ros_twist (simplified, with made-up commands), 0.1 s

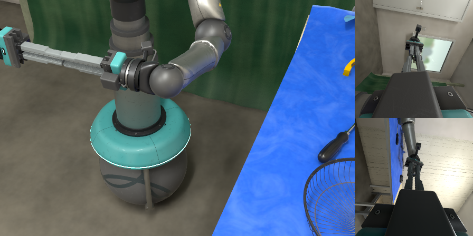R 419 43 209, 0 100 0, -2 0 100, 6. L 418 68 208, 0 -100 -1, 23 -1 97, 13. Camera 1119 605 823, -68 -28 -68, -36 93 -2

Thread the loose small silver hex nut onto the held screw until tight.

right_twist: {linear: {x: 0.000, y: 0.000, z: 0.000}, angular: {x: -0.03, y: -2.15, z: 0.01}}
right_gripper: {position: 0.000}
left_twist: {linear: {x: 0.002, y: 0.005, z: -0.001}, angular: {x: -0.02, y: 2.23, z: 0.07}}
left_gripper: {position: 0.013}
